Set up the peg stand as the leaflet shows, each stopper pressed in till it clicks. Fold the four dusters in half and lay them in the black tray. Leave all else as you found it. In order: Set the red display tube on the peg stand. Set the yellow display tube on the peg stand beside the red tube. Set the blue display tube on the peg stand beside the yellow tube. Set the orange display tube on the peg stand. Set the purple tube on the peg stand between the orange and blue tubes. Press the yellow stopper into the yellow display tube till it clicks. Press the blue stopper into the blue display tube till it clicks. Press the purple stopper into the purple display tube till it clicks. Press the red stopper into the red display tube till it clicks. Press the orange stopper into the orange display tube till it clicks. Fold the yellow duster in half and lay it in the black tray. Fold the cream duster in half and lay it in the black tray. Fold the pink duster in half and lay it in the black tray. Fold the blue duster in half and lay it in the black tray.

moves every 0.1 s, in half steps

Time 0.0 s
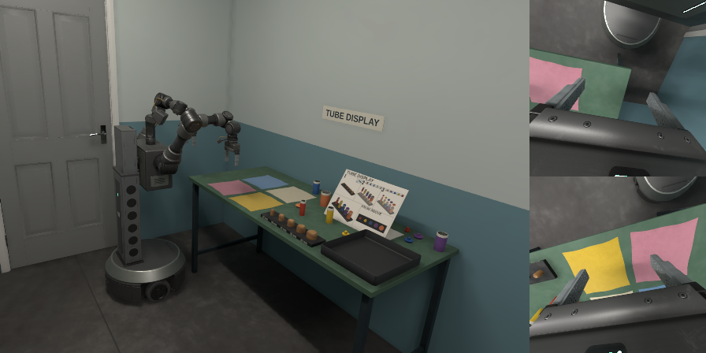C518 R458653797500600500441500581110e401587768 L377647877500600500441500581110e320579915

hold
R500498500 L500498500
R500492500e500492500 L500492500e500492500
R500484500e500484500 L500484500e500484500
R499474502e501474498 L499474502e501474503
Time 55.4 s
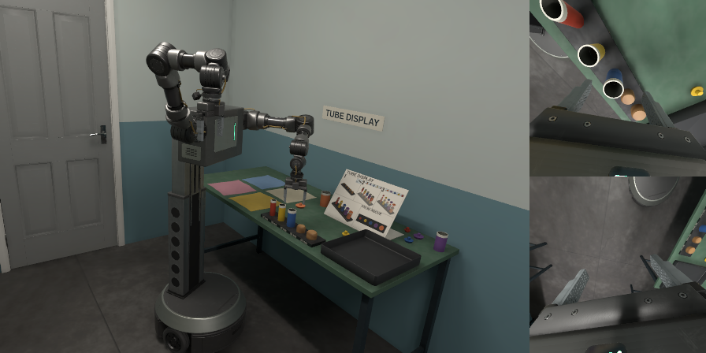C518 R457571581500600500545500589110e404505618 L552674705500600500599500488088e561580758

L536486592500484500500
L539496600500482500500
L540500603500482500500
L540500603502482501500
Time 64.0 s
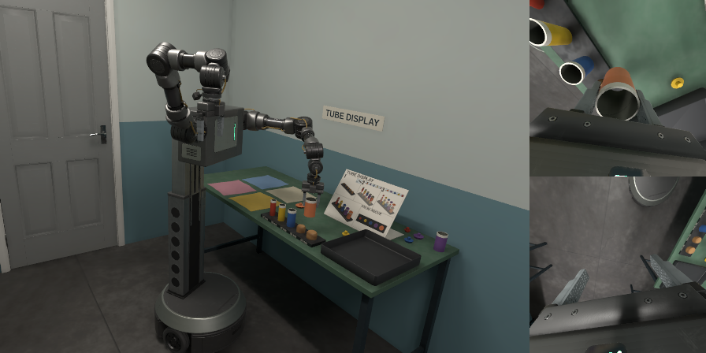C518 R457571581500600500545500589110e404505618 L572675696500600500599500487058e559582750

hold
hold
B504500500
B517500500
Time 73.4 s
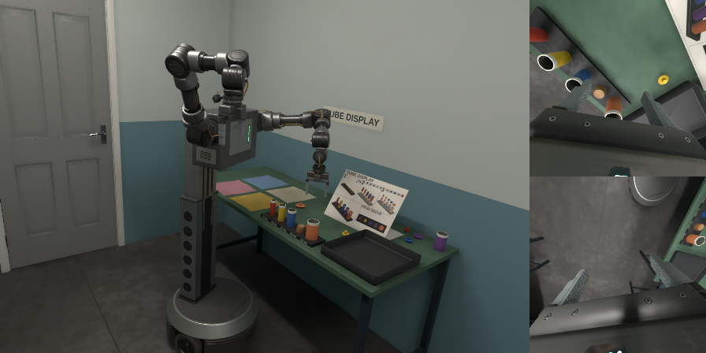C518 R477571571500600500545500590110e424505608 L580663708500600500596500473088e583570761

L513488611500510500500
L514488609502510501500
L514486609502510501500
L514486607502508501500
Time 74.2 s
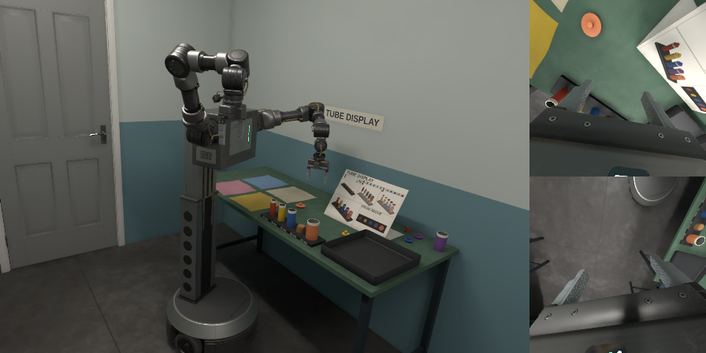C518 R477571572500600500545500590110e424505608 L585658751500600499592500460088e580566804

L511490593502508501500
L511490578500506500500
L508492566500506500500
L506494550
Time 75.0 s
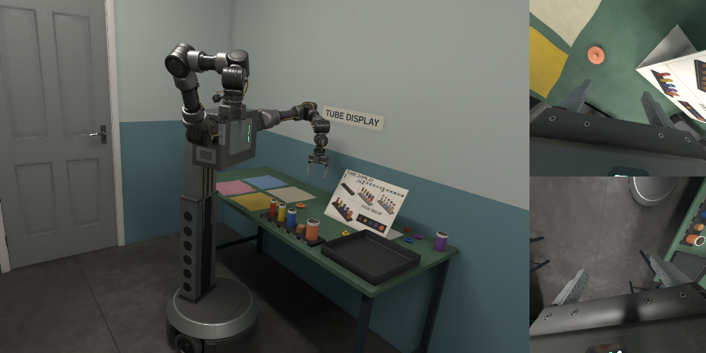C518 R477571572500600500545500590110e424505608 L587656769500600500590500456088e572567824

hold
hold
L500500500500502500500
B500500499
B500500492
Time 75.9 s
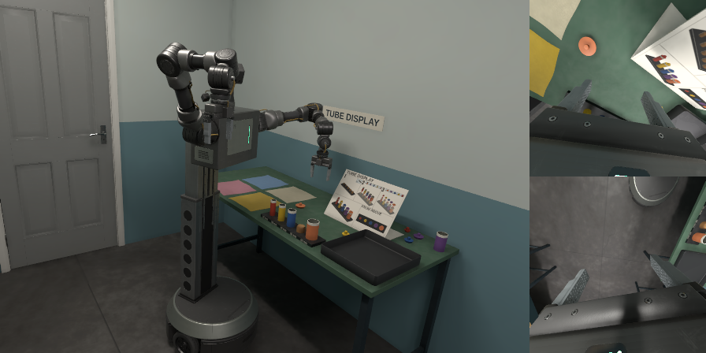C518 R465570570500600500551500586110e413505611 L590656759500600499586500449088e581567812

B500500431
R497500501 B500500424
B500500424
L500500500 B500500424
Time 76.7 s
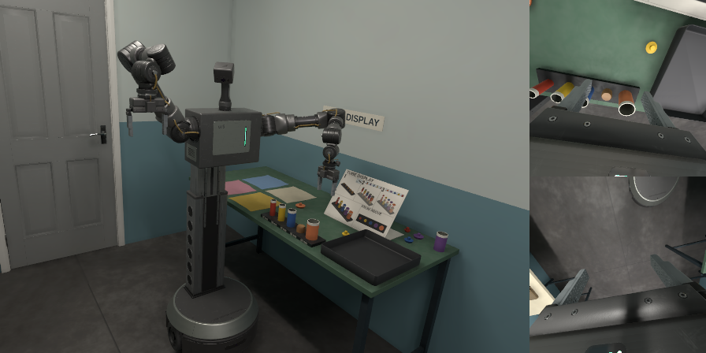C518 R399571576500600500582500558110e370505633 L590656696500600500557500418088e603567752

B500500473
R506498502 L503500503 B500500488
R506498500 L504500506 B503500497
B509500501
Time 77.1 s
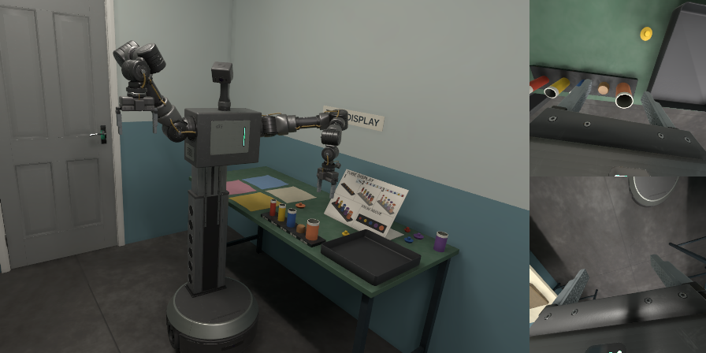C518 R391571578500600500585500553110e366505637 L588656689500600500553500415088e604567744

B517500501
B524500501
L501502492 B531500500
B539500500
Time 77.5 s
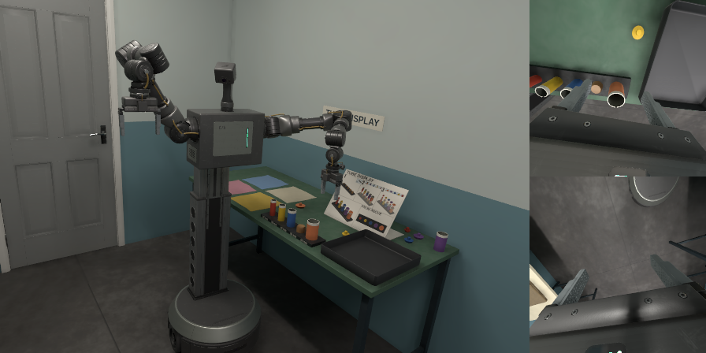C518 R397570571500600500584500554110e371505629 L593655682500600500553500415088e609567737

R503502497 B545500500
B551500500
B556500500
B561500500
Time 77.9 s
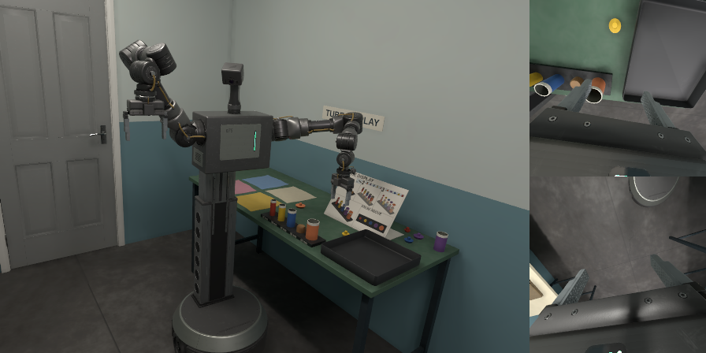C518 R408570554500600500584500554110e382505612 L604656665500600500553500415088e620567720

B566500501
B569500500
B571500500
B574500500
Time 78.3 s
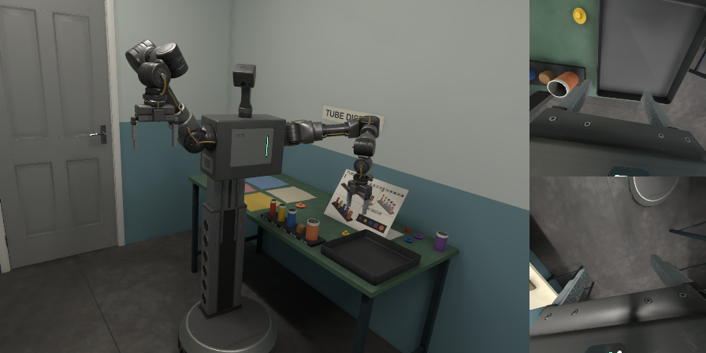C518 R423571529500600500584500554110e397505588 L620656641500600500553500415088e635567696

B576500501
B577500500
B577500500
B576500500
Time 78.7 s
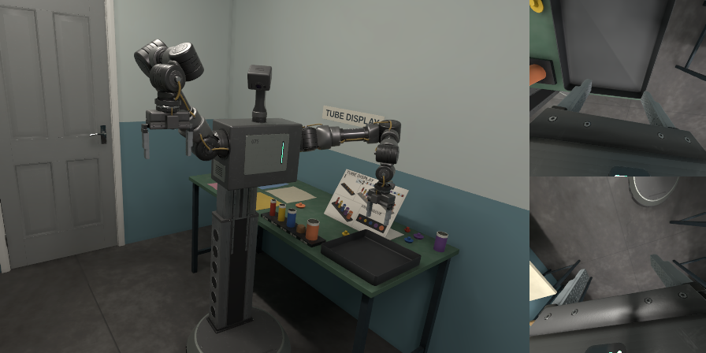C518 R440571503500600500584500554110e414505561 L637656614500600500553500415088e652567669

B573500500
B571500500
B568500500
B564500500
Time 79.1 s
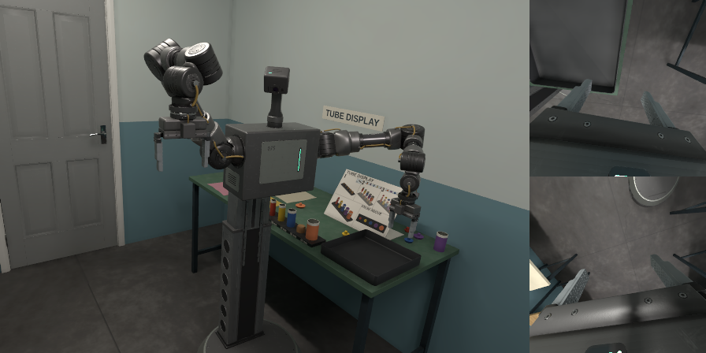C518 R456571477500600500584500554110e430505536 L653656589500600500553500415088e668567644

B560500500
B555500500
B549500500
B544500500
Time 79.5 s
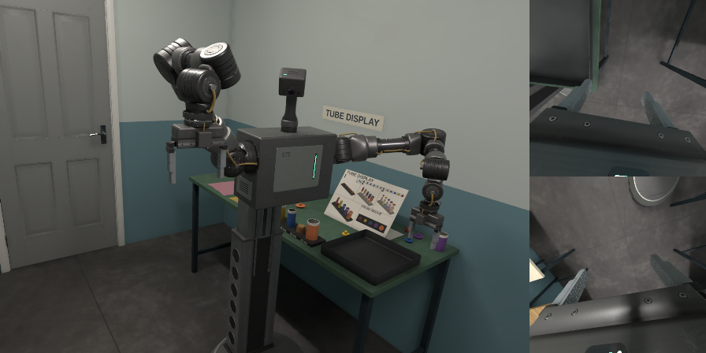C518 R469571457500600500584500554110e442505516 L665656569500600500553500415088e681567625

B537500500
B530500500
B522500500
B516500500
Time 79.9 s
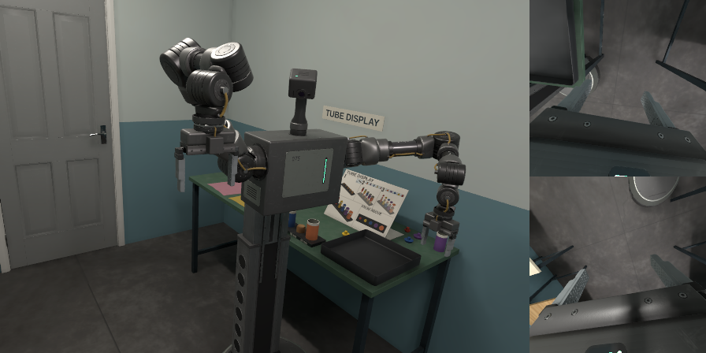C518 R476571447500600500584500554110e449505505 L672656559500600500553500415088e688567613

B508500500
B502500502
B499500505
B500500510
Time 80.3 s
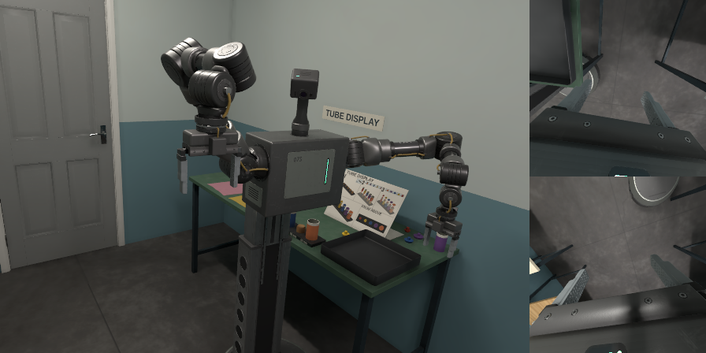C518 R478571445500600500584500554110e451505503 L673656557500600500554500416088e689567613

B500500515
B500500521
L502502501 B500500526
R502498501 L501500503 B500500531
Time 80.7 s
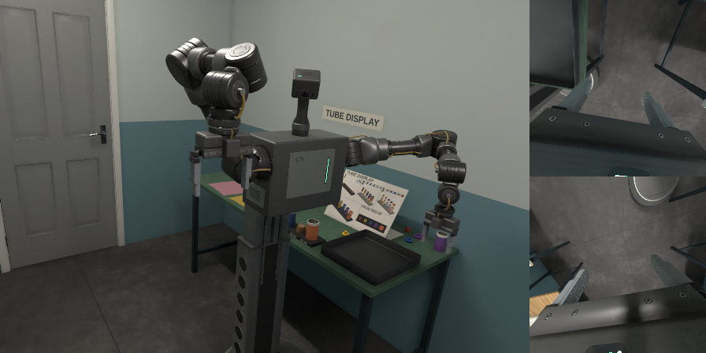C518 R486571442500600500581500559110e456505499 L675656565500600500559500419088e687567621

R501498503 B500500535
L499498502500498500500 B500500540
L499500502 B500500545
B500500549
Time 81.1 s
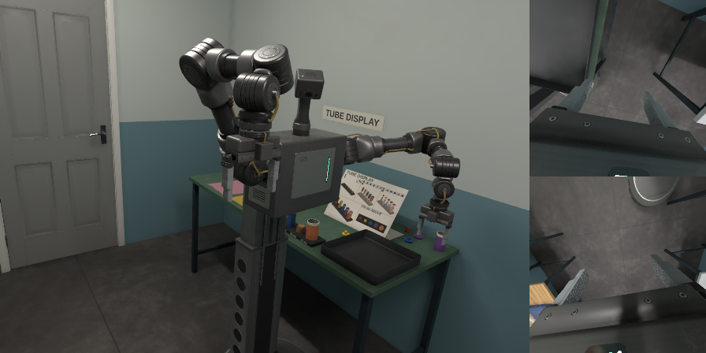C518 R501571439500600500575500566110e467505491 L677655580500600500566500425088e683567639

R503500499 B500500553
B500500558
B500500562
B500500566
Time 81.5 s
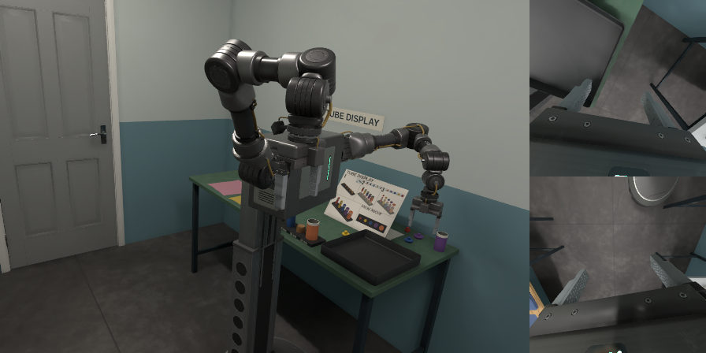C518 R529571435500600500562500579110e485505482 L677656606500600500579500439088e674567663

L501500503 B500500569
B500500572
B500500575
B500500577
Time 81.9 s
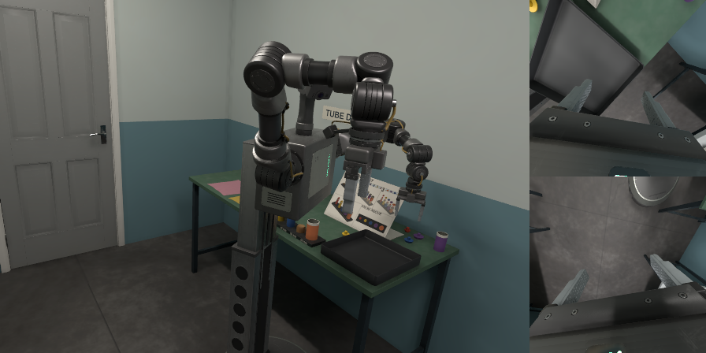C518 R562571438500600500545500590110e509505475 L672656636500600500590500456088e657567691

B500500581
B500500584
R501500503 B500500586
L499500502 B500500586
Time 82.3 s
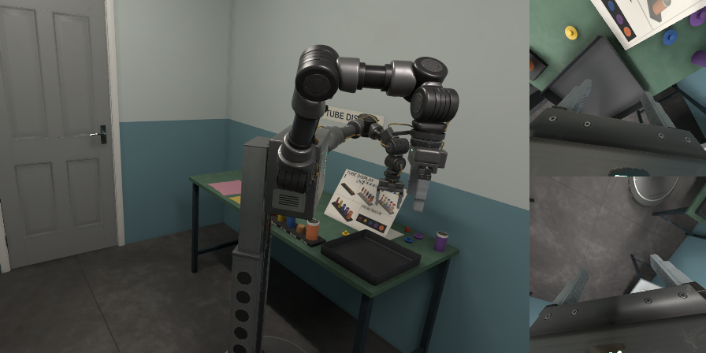C518 R594571448500600500525500597110e538505473 L660656664500600500597500476088e630567718

B500500587
B500500591
R498498499 B500500591
B500500593
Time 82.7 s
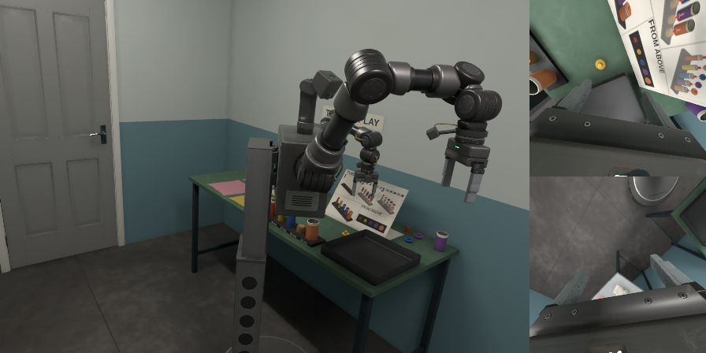C518 R633571472500600500496500600110e569505479 L634656698500600500600500504088e595567739

B500500591
B500500592
B500500591
B500500591
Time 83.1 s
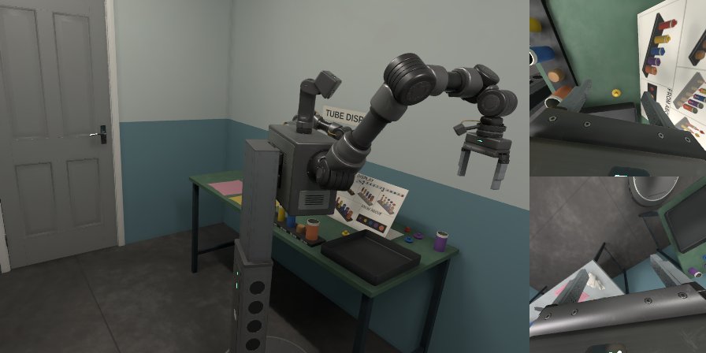C518 R661571503500600500470500596110e597505493 L604656722500600500595500530088e554567751

B500500590
B500500590
B500500587
B500500585
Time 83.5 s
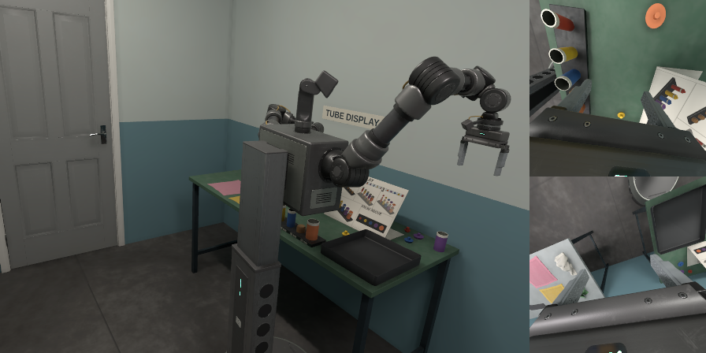C518 R678571534500600500450500587110e621505513 L573656735500600500586500551088e514567752

B500500584
B500500582
B500500578
B500500577
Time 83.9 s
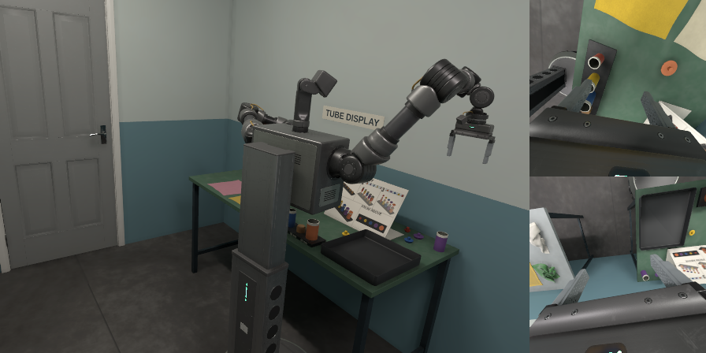C518 R688571575500600500429500570110e637505536 L534656741500600500570500572088e477567743

B500500573
B500500569
B500500567
B500500563
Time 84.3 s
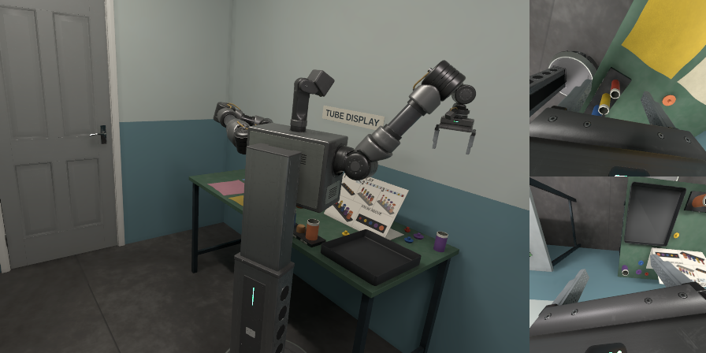C518 R689571607500600500416500554110e647505559 L505656739500600500554500584088e448567729

R501500498 B500500559
R501500498 L503500499 B500500554
B500500550
B500500546
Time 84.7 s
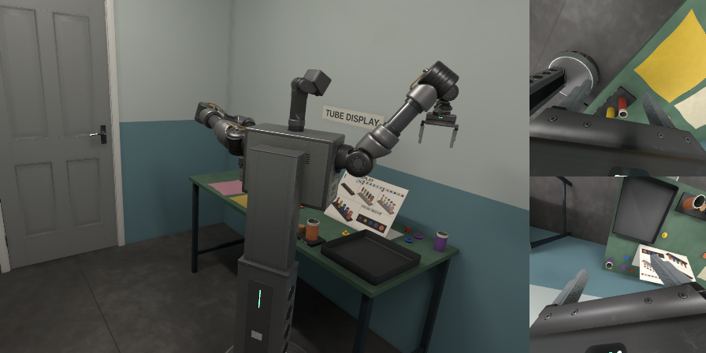C518 R685571630500600500409500542110e651505578 L484656733500600500541500591088e428567715

R501500498 B500500541
B500500536
B500500532
R501500498 B500500527
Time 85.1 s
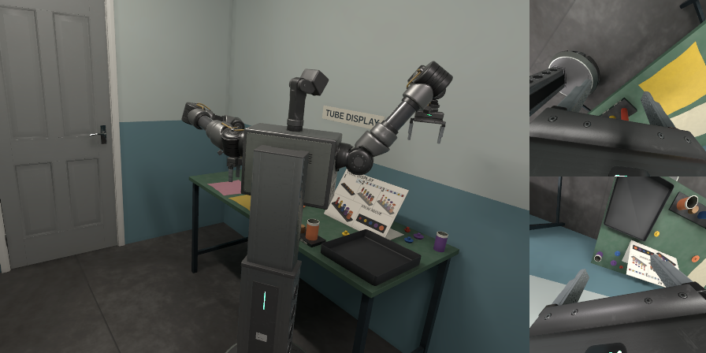C518 R680571649500600500405500530110e652505591 L467656726500600500529500596088e415567703

B500500521
R502500496 L502498501 B500500516
B500500511
B500500506
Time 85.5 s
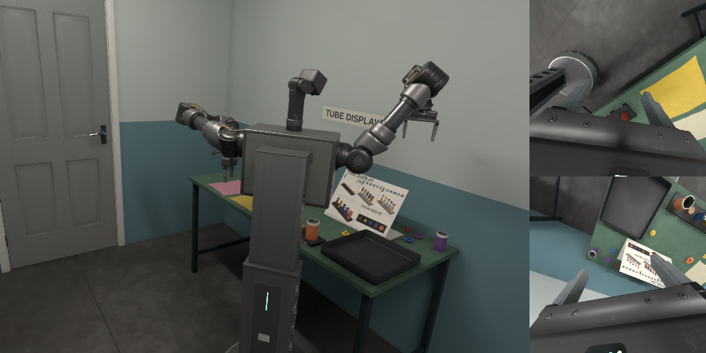C518 R677571655500600500403500525110e652505597 L461656723500600500525500597088e410567697

L502500501
hold
hold
hold
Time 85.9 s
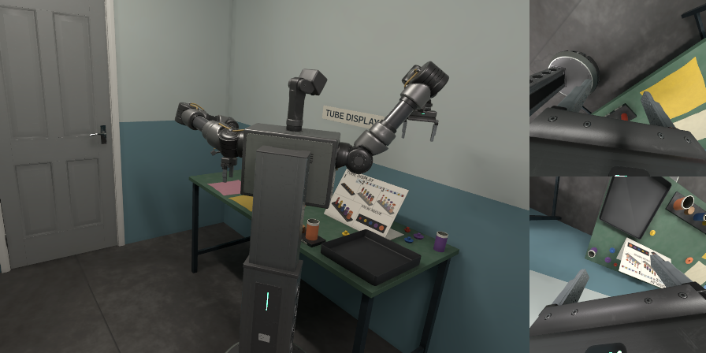C518 R677571656500600500403500525110e652505597 L461656723500600500524500597088e410567696

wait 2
R503500497502498501500
R512500492504496502500
R523500486506494502500
R532500481507492503500
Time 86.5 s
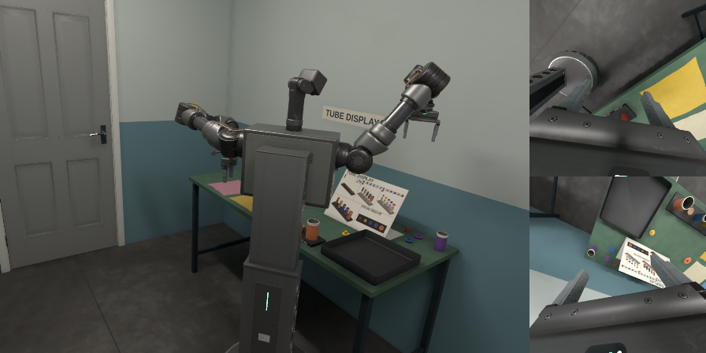C518 R678570655499600502403499523110e653505595 L461656723500600500524500597088e410567696

R538502475511490505500
R547504470514488503500
R555508462516484504500
R561514456518482503500
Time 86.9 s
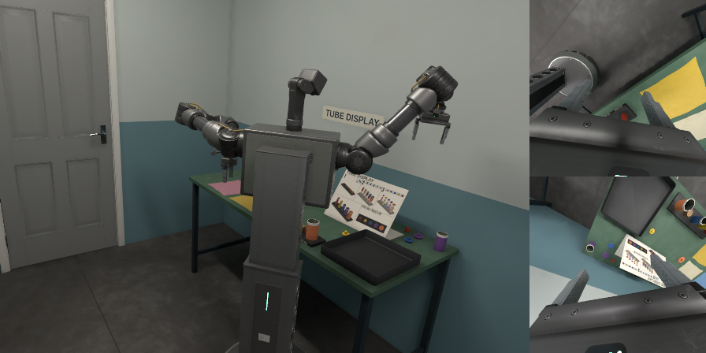C518 R687571649496599510401494514110e657509587 L461656723500600500524500597088e410567697

R565520451520478504500
R569530448521476502500
R572540445523472501500e543558438
R570554445523470501500e547570437
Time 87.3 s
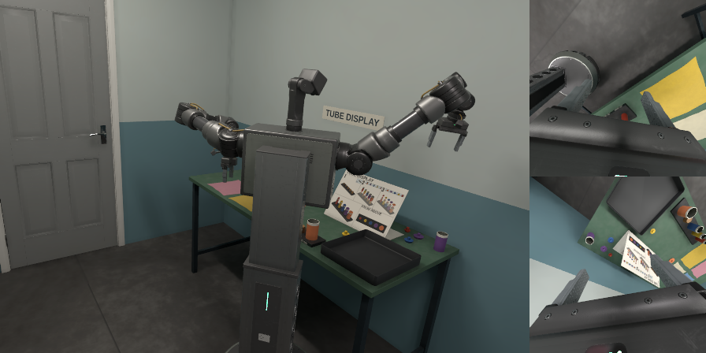C518 R700577639491597524400491497110e664518575 L461656723500600500524500597088e410567696

R570566445524466499500e548576442
R567580447525464497500e546582445
R561592456526460494500e546590452
R554604464526458494500e544598462
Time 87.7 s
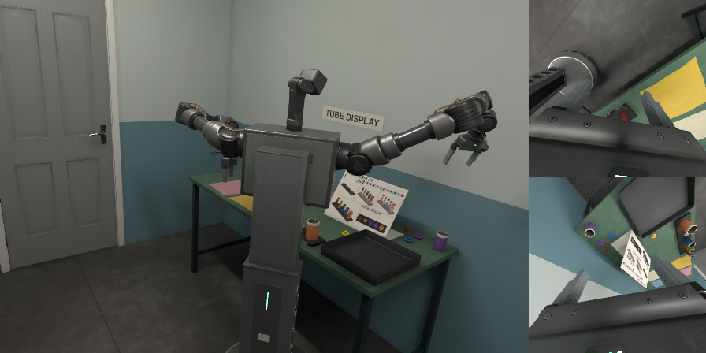C518 R714592629484591538404495471110e674534564 L461656723500600500524500597088e410567697

R545616475527454492500e544602473
R538628487527450487500e543606485
R526634504526446485500e542610498
R514638519527442483500e540614512
